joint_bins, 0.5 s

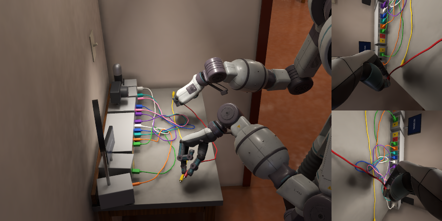R joints 14 22 -24 118 -2 -72 -33, 606 -197 96, 41 -57 -71, 68 71 -17, 0, tips 19 46 153, 24 71 155, 9 56 79. L joints 10 29 -34 125 -25 -89 5, 502 241 92, 15 70 -69, -96 27 7, 0, tips 18 -44 153, 25 -69 156, 8 -56 79. Torso joints 563. Base. Camera 327 1274 1084, 19 -80 -57, -98 -21 -4

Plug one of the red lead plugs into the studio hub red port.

163 121 97 108 168 123 84 1 128 128 128 128 128 128 128 128 128 140 155 138 123 191 170 93 1 128 128 128 128 128 128 128 128 128 128 128 128 128
